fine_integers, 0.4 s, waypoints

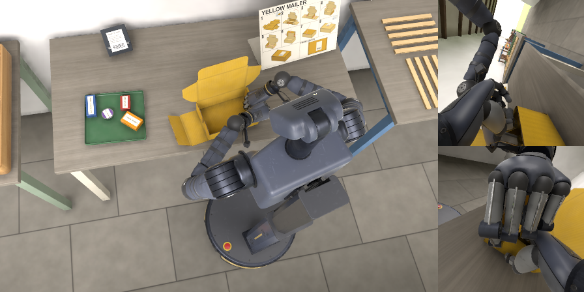R 408 -124 20, 1 3 -100, 7 100 3, 4, tips 16 41 121, 21 60 124, 4 60 124, -13 61 121, -28 61 109. L 359 -136 79, 45 -41 -79, 25 91 -33, 4, tips 15 -34 101, 18 -63 108, 6 -43 75, -10 -40 66, -22 -39 60. Base. Camera -159 426 1534, 29 -20 -94, -42 -90 6
40838,-12379,2037,1067,31347,532,385,1580,4124,12104,2071,5983,12439,420,6034,12442,-1272,6063,12112,-2750,6114,10906,35948,-13571,7908,2178,25601,-5300,410,1466,-3391,10133,1806,-6264,10778,645,-4337,7452,-980,-4005,6625,-2155,-3945,5990,0,0,0

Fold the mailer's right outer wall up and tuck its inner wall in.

41057,-12472,1818,1123,31367,577,0,1579,4013,12110,2091,6092,12461,414,6138,12444,-1256,6166,12112,-2749,6213,10905,36079,-13457,5639,2248,25785,-5311,1681,2571,-2132,10585,1801,-6279,10785,641,-4341,7478,-984,-4006,6637,-2120,-3941,5917,4,-1,2
